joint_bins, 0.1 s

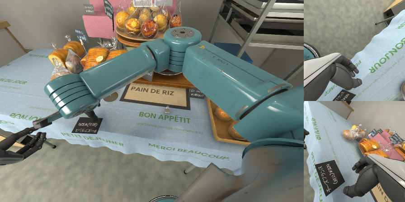R joints 112 14 -94 109 53 -98 107, 565 -17 64, 4 0 -100, 97 -23 4, 56, tips 15 11 124, 21 83 126, 4 83 125. L joints 118 59 -115 113 77 -34 -166, 625 188 34, 68 -69 -26, 18 -18 97, 17, tips 15 -31 125, 21 -63 126, 4 -63 126. Torso joints 93. Camera 238 -45 417, 53 -38 -76, -58 -82 0

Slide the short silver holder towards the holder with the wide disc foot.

129 139 128 138 125 137 116 149 128 128 128 128 128 128 128 128 128 128 128 128 128 128 128 128 46 128 128 128 128 128 128 128 128 128 128
